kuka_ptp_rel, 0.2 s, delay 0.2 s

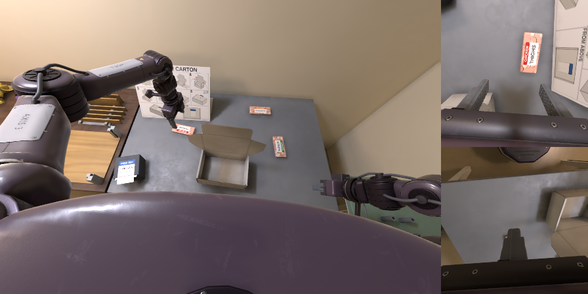R joints 30 105 -77 131 -25 -8 105, 289 -329 237, 26 25 -93, -7 97 25, 0. L joints 76 31 -100 60 -69 -2 19, 574 247 198, 1 0 -100, 99 -17 1, 84. Torso joints 947. Base. Camera 116 3 838, 45 4 -89, 9 -100 0

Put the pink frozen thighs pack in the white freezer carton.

R: PTP_REL {A1 -0.14, A2 0.47, A3 -0.35, A4 0.32, A5 0.60, A6 0.01, A7 -0.30}
L: PTP_REL {A1 0.06, A2 0.53, A3 0.12, A4 1.04, A5 -0.03, A6 -0.35, A7 0.43}
SET_base({forward 21.9, left 4.8, turn_left 0.32})
